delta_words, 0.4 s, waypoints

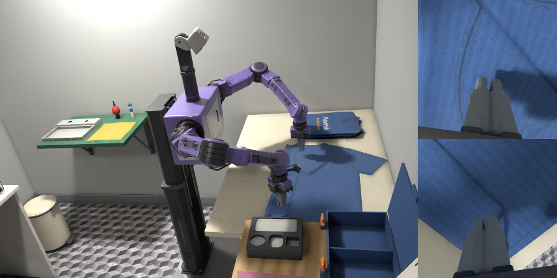R 138 1007 1295, 0 100 0, 60 0 -80, 4. L 311 1012 1725, 1 100 0, 97 -1 -25, 4. Base. Camera 1068, -8 45 89, 99 17 0

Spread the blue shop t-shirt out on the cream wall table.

R left 29 down 27 away 38 ccw 4 close 4 L left 54 down 22 away 31 tipleft 1 close 4 B500500500
